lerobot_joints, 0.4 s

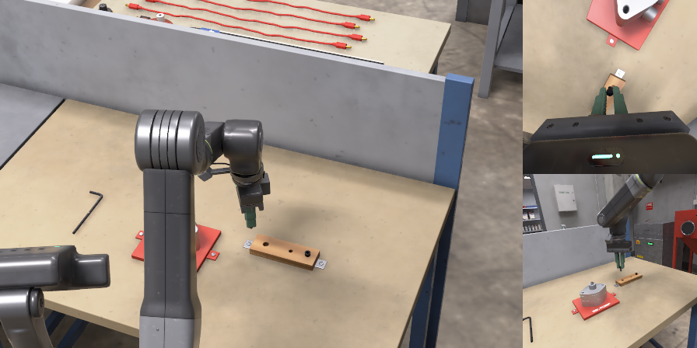R joints -15 40 81 0 59 -107, 579 76 113, 0 0 -100, 85 53 0, 12. Torso joints 481. Base. Camera -618 -512 1443, 67 31 -67, 38 -92 -5
{"j1.pos": -15.4, "j2.pos": 39.5, "j3.pos": 81.3, "j4.pos": 0.3, "j5.pos": 59.1, "j6.pos": -107.0, "grip.pos": 11, "t1.pos": 481.2, "forward.pos": 0.0, "left.pos": 0.0, "turn_left.pos": 0.0}

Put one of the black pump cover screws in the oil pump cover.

{"j1.pos": -24.7, "j2.pos": 38.0, "j3.pos": 81.2, "j4.pos": 0.2, "j5.pos": 60.9, "j6.pos": -144.9, "grip.pos": 0, "t1.pos": 481.2, "forward.pos": 0.0, "left.pos": 0.0, "turn_left.pos": 0.0}
